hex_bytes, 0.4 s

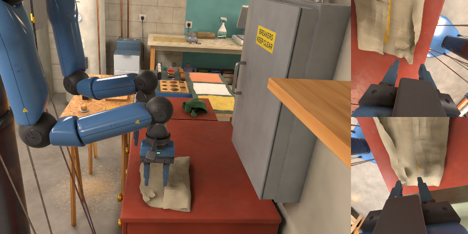R -24 546 781, 0 100 0, 100 0 5, 43. L -73 539 1003, 1 100 0, -100 1 -4, 54. Base. Camera 1530, 2 40 92, 100 -6 0

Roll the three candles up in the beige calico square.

7D37987E58008008008C77F98168237DD7FE80274D800800800
